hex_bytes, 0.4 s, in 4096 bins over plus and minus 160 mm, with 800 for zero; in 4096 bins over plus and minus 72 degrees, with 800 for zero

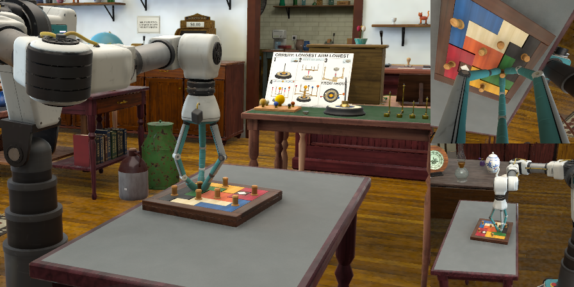R -32 331 1242, -1 100 4, -83 -3 56, 11, tips 0 -11 198, 10 7 199, -12 7 199. Base. Camera 1166, 0 19 98, 100 0 0

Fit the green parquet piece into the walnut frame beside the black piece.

7F47FA71580D7F1802DE68007B880D83C81C80E7D281E809800800800
